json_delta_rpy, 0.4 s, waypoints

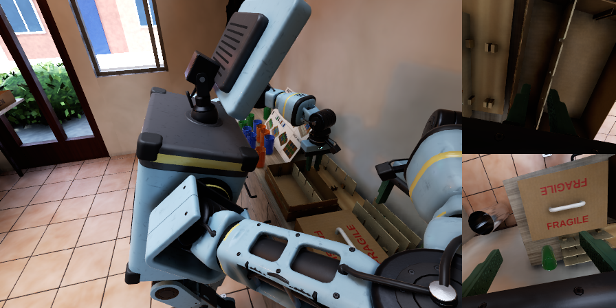R 447 -302 298, 0 1 -100, 1 100 1, 110. L 493 104 131, 0 0 -100, -100 2 0, 25. Base. Camera 33 -536 689, 16 82 -56, 98 -21 -3

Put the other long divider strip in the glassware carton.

{"right": {"position": {"x": 0.6, "y": 0.1, "z": 0.4}}, "left": {"position": {"x": 147.0, "y": 43.3, "z": 17.6}, "rotation": {"roll": -0.4, "pitch": -0.1, "yaw": 1.7}, "grip": 0.43}, "base": {"forward": 0.0, "left": 0.1, "turn_left": 0.0}}
